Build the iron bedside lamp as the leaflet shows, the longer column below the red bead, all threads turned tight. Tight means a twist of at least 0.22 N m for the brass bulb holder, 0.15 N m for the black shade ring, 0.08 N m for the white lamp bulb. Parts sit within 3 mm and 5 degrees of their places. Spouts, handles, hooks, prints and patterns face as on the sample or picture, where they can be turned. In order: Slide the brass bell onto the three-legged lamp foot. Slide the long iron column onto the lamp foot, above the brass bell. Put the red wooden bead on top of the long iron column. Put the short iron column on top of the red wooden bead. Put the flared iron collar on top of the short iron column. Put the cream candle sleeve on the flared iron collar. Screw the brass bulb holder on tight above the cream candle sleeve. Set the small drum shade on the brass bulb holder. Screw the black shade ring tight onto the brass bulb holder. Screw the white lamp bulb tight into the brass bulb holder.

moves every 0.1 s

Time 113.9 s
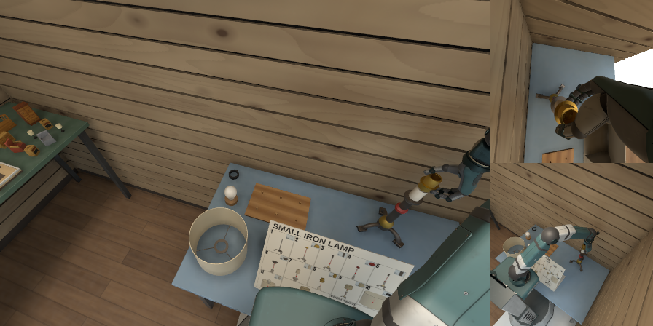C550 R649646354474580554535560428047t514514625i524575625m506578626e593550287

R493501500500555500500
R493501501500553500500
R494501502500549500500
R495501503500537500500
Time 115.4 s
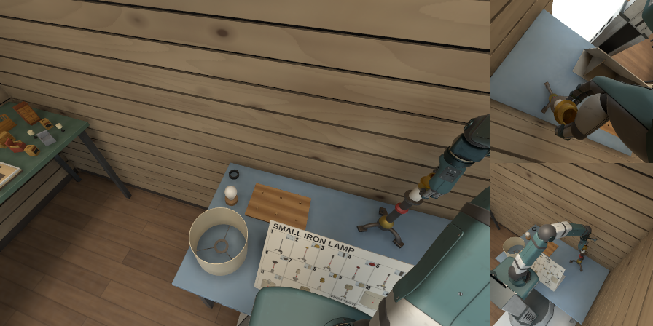C550 R648646354532580551458560432053t515511624i524578625m507580626e589548288

Rt500498500i499507500m500504500
Rt500501500i500503500m500501500
R500501500500498500500
R501501500500492500500i500499500
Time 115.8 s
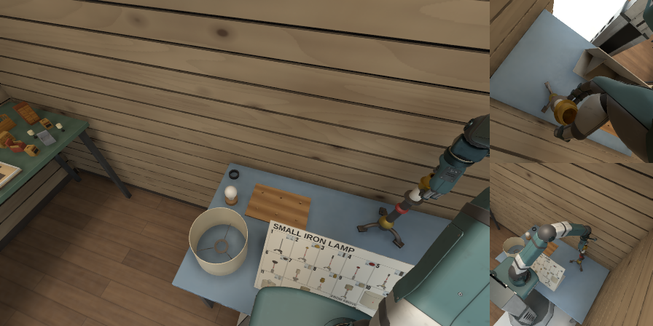C550 R648646354531580552459560432059t515510624i524584625m507584626e589548288

R502501499500484500500
R504501498500470500500
R505501499500456500500
R506501500500449500500
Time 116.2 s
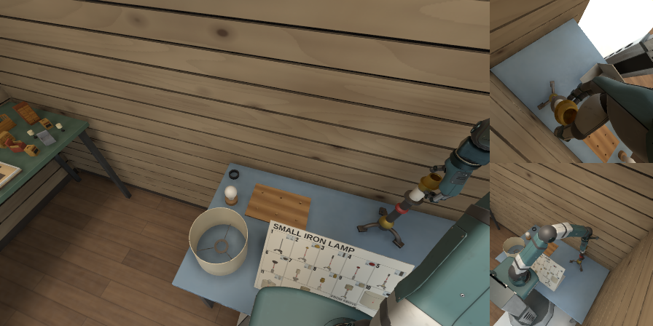C550 R649646354507580560491560421058t515510624i524584625m507584626e590549287

R506501501500446500500
R506501502500445500500
R505501503500444500500
R504501504500444500500
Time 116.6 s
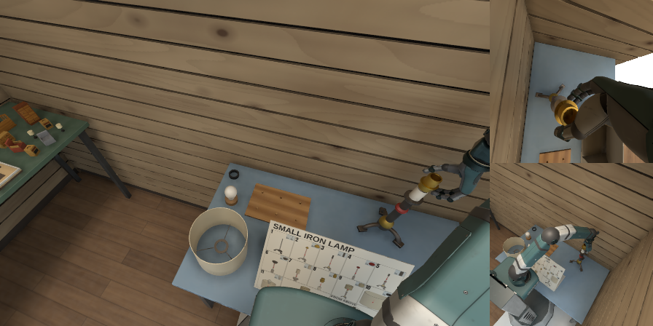C550 R650646354461580546552560439058t515510624i524584625m507584626e595552288

R503501505500445500500
R502501505500445500500
R501501506501445500500
R499501506501444500500
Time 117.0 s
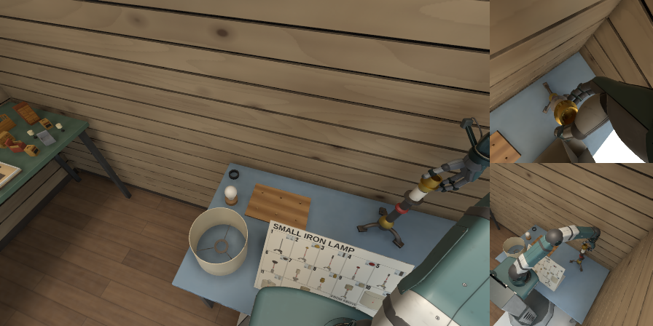C550 R650646355440580502580560496058t515510624i524584625m507584626e599558292

R498501506500444500500
R498501505500445500500
R497501504500445500500
R495502504500445500500
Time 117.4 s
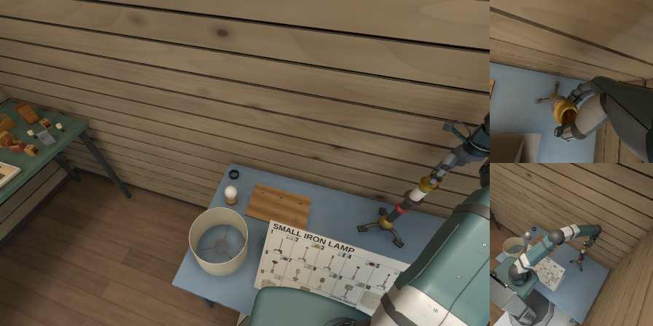C550 R649646355457580457556561557058t515510624i524584625m507584626e600563297

R494501503500445500500
R494501501500445500500
R494501500500445500500
R494501499500444500500
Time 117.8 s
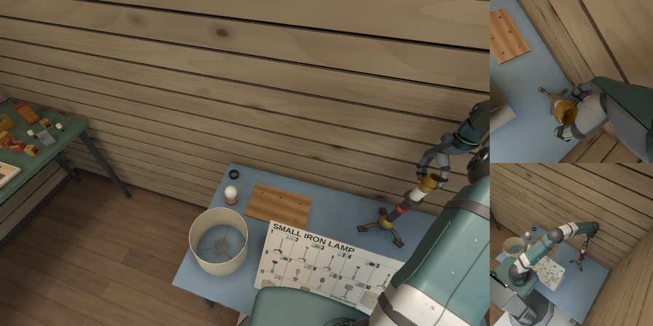C550 R649646355502580440497560580058t515510624i524584625m507584626e597563299

R495501499500444500500
R495501497500445500500
R496501496500445500500
R496500495500445500500
